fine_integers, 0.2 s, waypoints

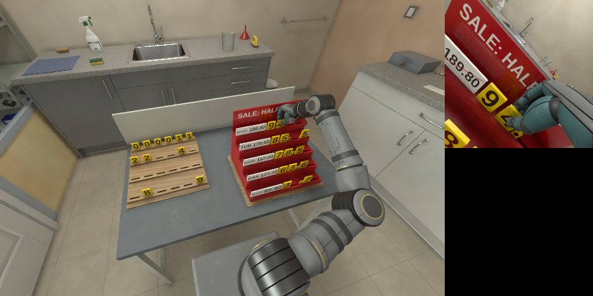R 540 -287 225, 19 1 -98, 98 3 19, 5, tips 12 31 105, 18 49 105, 3 48 105. Base. Head -17 46. Camera 17 135 698, 67 -20 -72, -28 -96 0
54023,-28747,22458,20876,21620,2121,514,1229,3081,10470,1785,4872,10509,310,4837,10534,0,0,0,-2884,7991

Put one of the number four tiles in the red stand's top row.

53976,-28746,22553,20516,21256,2745,1034,1229,2781,10470,1822,5119,10521,310,5073,10547,-3,4,0,-2897,7992
